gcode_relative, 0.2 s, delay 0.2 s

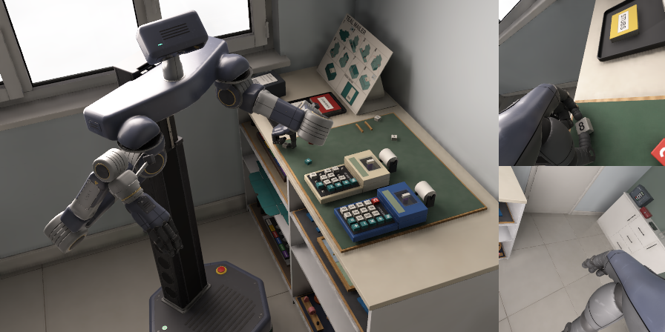R 277 -364 319, 1 0 -100, 100 1 1, 96, tips 15 -12 123, 21 106 124, 4 106 125, -13 107 122, -28 104 102. L 91 470 15, 1 0 -100, 100 -3 1, 10, tips 17 -28 107, 18 -63 108, 6 -44 74, -10 -40 66, -21 -40 59. Base. Camera 1175 -1051 1406, -50 60 -62, 80 60 -7

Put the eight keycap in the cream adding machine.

T2 G91 G1 X0.1 Y0.2 Z1.7 A0.0 B0.0 C0.0 S0.0
T2 M100 (thumb) 0.6 -3.8 -2.2
T2 M100 (index) 1.3 4.2 -3.4
T2 M100 (middle) 0.0 -0.7 -2.4
T2 M100 (ring) 0.0 -0.1 -2.9
T2 M100 (little) -0.3 0.0 -2.1
